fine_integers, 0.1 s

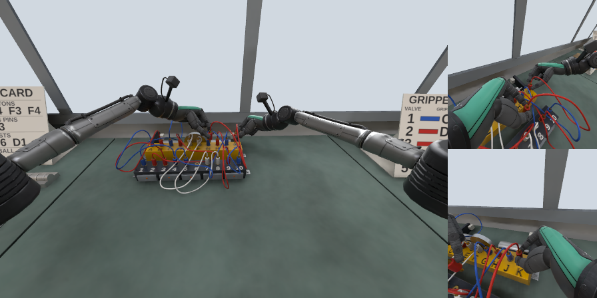R 745 -83 101, 0 69 -72, 100 0 1, 2, tips 16 35 124, 15 60 126, 7 45 63, -10 43 56, -22 41 51. L 687 22 150, -28 -63 -72, -91 41 0, 7, tips 16 -26 125, 17 -52 125, 6 -45 64, -10 -42 57, -22 -42 52. Base. Camera 192 -4 429, 81 -4 -58, -4 -100 1
74507,-8349,10128,-17752,-17786,-7179,237,1594,3500,12440,1541,5991,12632,685,4485,6347,-1008,4279,5623,-2218,4146,5115,68687,2167,15026,13324,-20477,5366,716,1561,-2598,12462,1663,-5165,12530,646,-4463,6353,-976,-4245,5668,-2215,-4180,5150,0,0,0

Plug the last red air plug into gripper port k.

74513,-8398,10183,-17756,-17784,-7175,0,1702,4496,12141,1655,5054,12343,682,4488,6406,-1014,4232,5655,-2107,4147,5189,68675,2204,15097,13328,-20480,5369,0,1712,-3338,12315,1781,-4458,12281,647,-4465,6410,-985,-4236,5681,-2188,-4183,5169,11,2,-7
